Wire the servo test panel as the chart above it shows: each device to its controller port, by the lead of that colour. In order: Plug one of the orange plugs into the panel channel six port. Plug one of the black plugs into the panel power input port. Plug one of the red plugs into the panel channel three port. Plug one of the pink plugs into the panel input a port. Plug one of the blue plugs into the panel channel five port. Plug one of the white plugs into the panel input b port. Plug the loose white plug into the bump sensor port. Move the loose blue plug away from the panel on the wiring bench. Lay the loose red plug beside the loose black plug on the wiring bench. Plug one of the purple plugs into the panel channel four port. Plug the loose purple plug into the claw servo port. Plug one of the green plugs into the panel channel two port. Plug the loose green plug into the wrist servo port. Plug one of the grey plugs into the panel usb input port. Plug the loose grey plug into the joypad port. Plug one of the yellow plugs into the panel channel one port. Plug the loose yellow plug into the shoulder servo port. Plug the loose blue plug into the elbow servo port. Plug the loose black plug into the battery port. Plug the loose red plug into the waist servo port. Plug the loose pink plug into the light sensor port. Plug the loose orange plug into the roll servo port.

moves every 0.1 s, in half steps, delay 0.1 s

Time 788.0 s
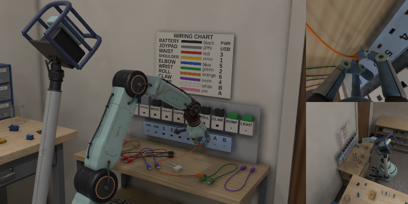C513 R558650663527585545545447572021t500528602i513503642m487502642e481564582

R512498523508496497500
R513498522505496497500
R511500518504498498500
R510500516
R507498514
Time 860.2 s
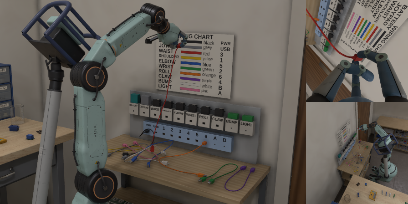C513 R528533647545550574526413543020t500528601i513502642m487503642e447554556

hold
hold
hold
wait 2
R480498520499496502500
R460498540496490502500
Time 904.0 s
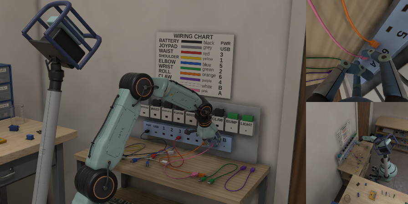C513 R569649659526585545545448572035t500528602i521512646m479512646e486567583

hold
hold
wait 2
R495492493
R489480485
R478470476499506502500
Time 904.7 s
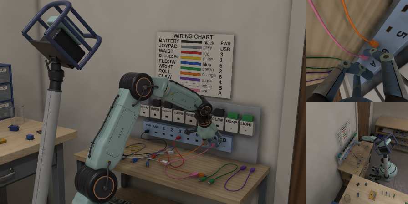C513 R569648658527585545545448572038t500528603i523513646m477513647e485565582

R468466470497514503500
R459474478493526505500
R452484488491538508500
R451494495489546509500
R450498497491550511500
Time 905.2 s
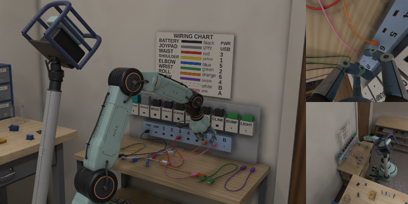C513 R559641652532588534563453562038t500528603i523513646m477513647e475560577

R450498499492552512500
R450498499492552512500
R453498499492552512500
R453498499494552513500
R452498501497552516500
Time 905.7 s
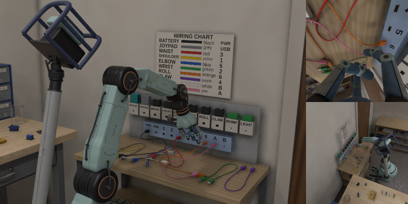C513 R547641651534593514588463531038t500528603i523513646m477513647e472560578

R453498499498552514500
R454500498498552514500
R455500501501552514500
R456500499502552510500
R454502498499552504500
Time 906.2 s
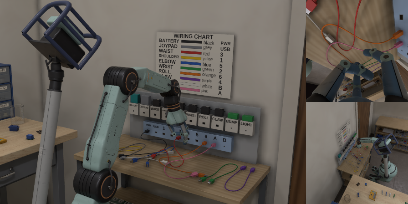C513 R532641650523597497595476481038t500528603i523513646m477513647e472561581

R454506498497552497500
R456508499495550493500
R454510498492552491500
R454510498491552489500
R456510499489552491500
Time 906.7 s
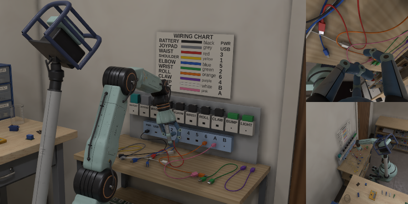C513 R520642648523595482574470439038t500528603i523513646m477513647e471562584

R456510499488552492500
R459510499488550492500
R457510497488550495500
R459510496487552497500
R461510496487552497500
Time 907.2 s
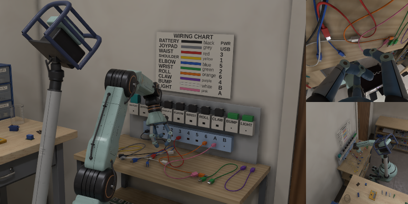C513 R508645647516591462535459416038t500528603i523513646m477513647e472566592

R461512496486550498500
R463514494487548500500
R471522496490538499500
R481530497492526501500
R490530499496514502500
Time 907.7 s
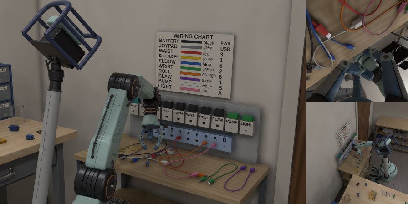C513 R499648646501586449500449414038t500528603i523513646m477513647e474570598

R497524500
R498512499
hold
R500500500
hold
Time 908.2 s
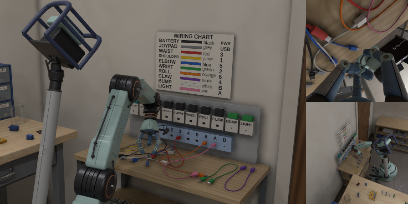C513 R497653645497585448495448415038t500528603i523513646m477513647e475572600

R500504500
R499518502500496500500
R496534502500490500500
R496542502500490500500
R499544502500492500500
R502536501
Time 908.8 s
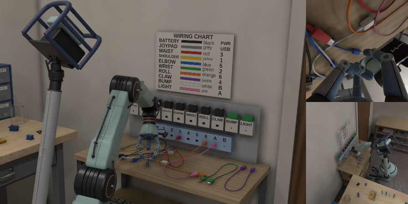C513 R497661646500585448500448415038t500528603i523513646m477513647e475573603

R506528500
R508516499
R513506500
R514500499
R514500499
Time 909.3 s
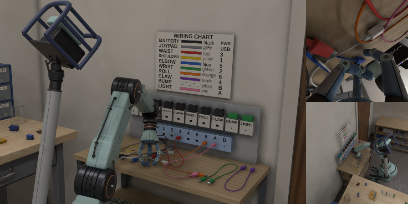C513 R499666646500585448501448415038t500528603i523513646m477513647e476575604

R511500499
R507500501
R502500501
R494500500
hold
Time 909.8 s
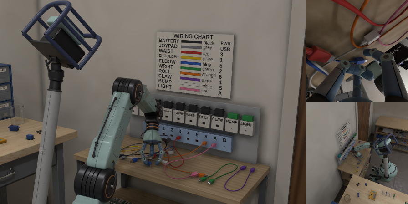C513 R501666646500585448501448415038t500528603i523513646m477513647e476575604

R497500500
hold
hold
hold
R497500500494494500500
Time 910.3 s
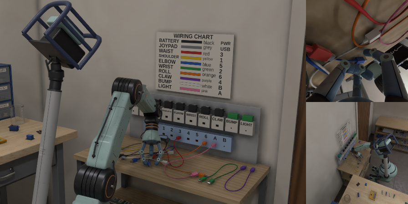C513 R500666646500585448501448415038t500528603i523513646m477513647e476575604

R493502502490490499500
R490502505486486498500
R489502504483482498500
R490502502484484500500
R493502502489490498500
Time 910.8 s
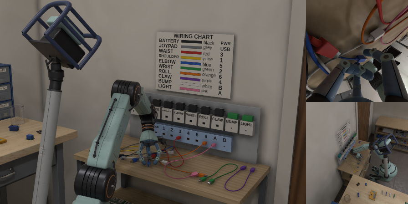C513 R498666646509578438511437423038t500528603i523513646m477513647e475579610

R496500502493494499500
R497500500
hold
hold
hold
hold
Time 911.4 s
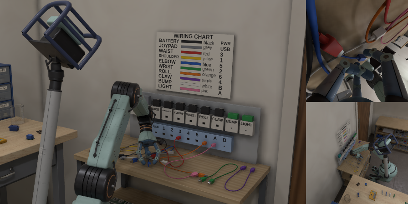C513 R497666646511576436513435425038t500528603i523513646m477513647e474580611

Ri491495500m508496500
Ri486492495m514492496
Ri483490492m517491492
Ri483490491m517491491
Ri484491490m516491490
Ri483494489m517494489
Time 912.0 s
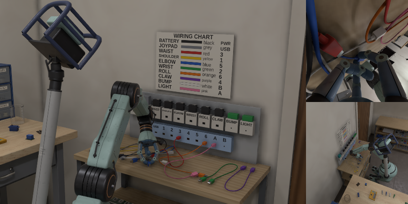C513 R498666646511576436513435425020t500528603i511503642m487504643e474580611

Rm518496489
Rt500500499i484497490
Rt500500498i484498491m517498491
hold
hold
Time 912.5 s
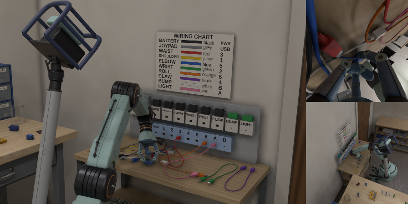C513 R497666646511576436513435425019t500528601i511502641m488502642e474580611

hold
hold
hold
R500490500500498500500
R500474500
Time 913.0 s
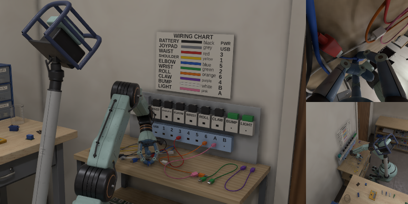C513 R497665646511576436513435425019t500528601i511502641m488502642e474580611

R500456503500492500500
R500442506501484498500
R501438508503470500500
R502438510503458503500
R504438511503452503500
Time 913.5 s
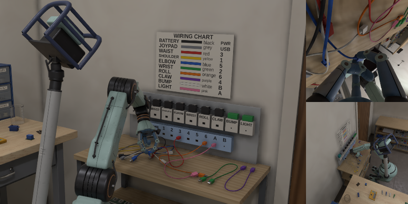C513 R498651648524577441530437429019t500528601i511502641m488502642e470573604

R504438514506448502500
R504440514506446502500
R505442512505448504500
R506440511505448504500
R505440510503448503500
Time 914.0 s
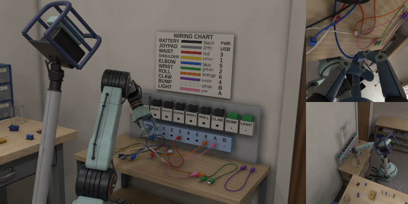C513 R500634652546581463563441449019t500528601i511502641m488502642e466565591

R508440509502446504500
R508442509503448505500
R508442507503448505500
R506440502503448505500
R503438497500448506500
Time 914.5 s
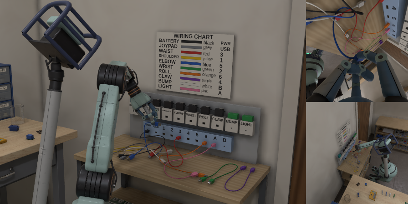C513 R502618655554584491582445485019t500528601i511502641m488502642e465558575

R500440494500448506500
R499440492500446506500
R501440490499448507500
R501440490499448507500
R502440491498448506500
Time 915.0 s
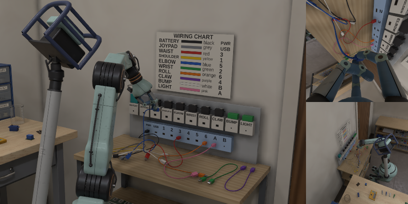C513 R502601653548587516582450528019t500528601i511502641m488502642e463554558

R502440491498448506500
R504440493498446506500
R505440491498446506500
R505438491497448503500
R504432495499454502500
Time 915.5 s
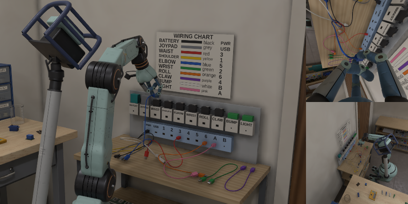C513 R503585651531589534560454565019t500528601i511502641m488502642e460554551

R506422500501464498500
R507408504508476494500
R508398507513488490500
R506390508515496489500
R506394511516500490500
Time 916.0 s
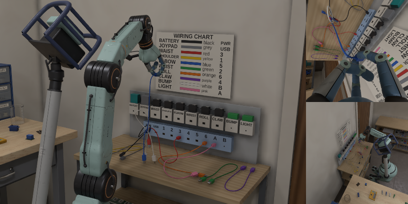C513 R504558653528584546544446572019t500528601i511502641m488502642e460554557

R506406511516500490500
R506420508513500490500
R505426507512502492500
R503436508511502494500
R505454507508500494500
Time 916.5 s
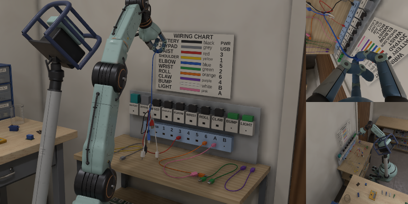C513 R506536655535575556539434564019t500528601i511502641m488502642e465556569

R503472503
R502486501501500498500
hold
hold
hold
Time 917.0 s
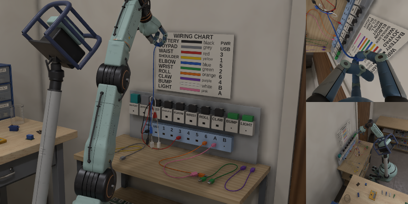C513 R506532656536573558538432563019t500528601i511502641m488502642e466558574

hold
hold
hold
hold
hold
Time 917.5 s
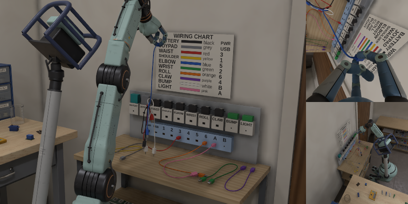C513 R506532656536573558538432563019t500528601i511501641m488502642e466558574

hold
hold
hold
hold
hold
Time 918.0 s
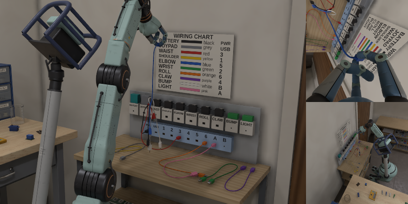C513 R506532656536573558538432563019t500528601i511501641m488502642e466558574

hold
hold
hold
hold
hold
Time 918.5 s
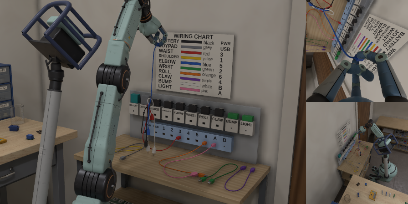C513 R506532656536573558538432563019t500528601i511501641m488502642e466558574

hold
hold
hold
hold
hold
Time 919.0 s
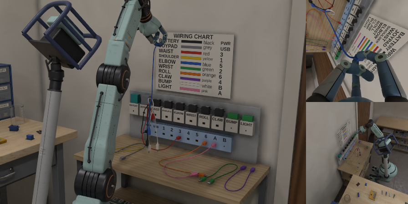C513 R506532656536573558538432563019t500528601i511501641m488502642e466558574

hold
hold
hold
hold
hold
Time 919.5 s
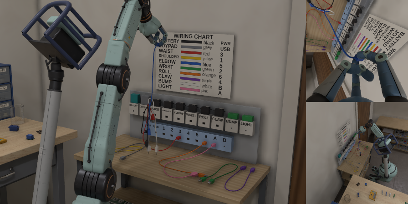C513 R506532656536573558538432563019t500528601i511501641m488502642e466558574

hold
hold
hold
hold
hold
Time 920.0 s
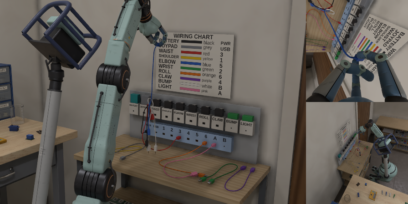C513 R506532656536573558538432563019t500528601i511501641m488502642e466558574

hold
hold
hold
hold
hold
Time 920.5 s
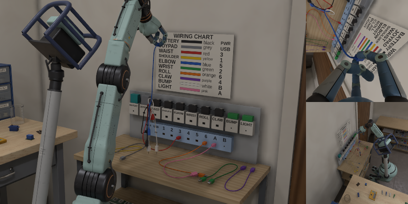C513 R506532656536573558538432563019t500528601i511501641m488502642e466558574

hold
hold
hold
hold
hold
hold
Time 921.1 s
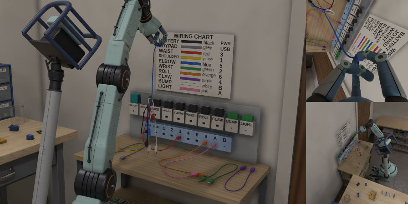C513 R506532656536573558538432563019t500528601i511501641m488502642e466558574

hold
hold
hold
hold
hold
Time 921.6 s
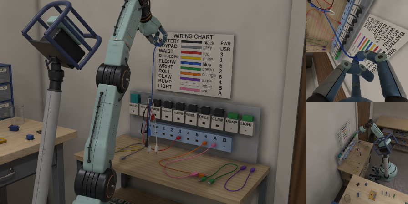C513 R506532656536573558538432563019t500528601i511501641m488502642e466558574

hold
R503502505503500500500
R510504513
R519508521504500498500
R527514533505500497500
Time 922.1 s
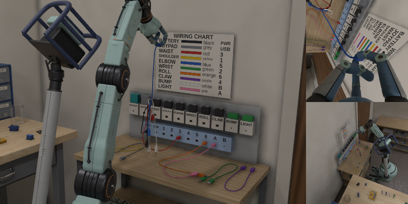C513 R508533658536572559538431562019t500528601i511501641m488502642e466558574

R528514535507500495500
R531516537507500495500
R533514539507500495500
R533514539508500494500
R530516539508500494500
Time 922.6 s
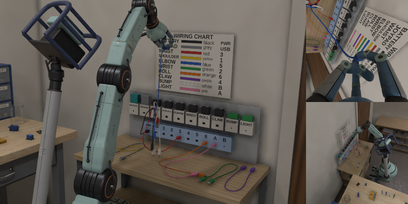C513 R516537668539567563535426557019t500528601i511501641m488502642e467558575

R527516533507500495500
R521522528503500500500
R510528519499500502500
R496536507493500505500
R487540497489500506500
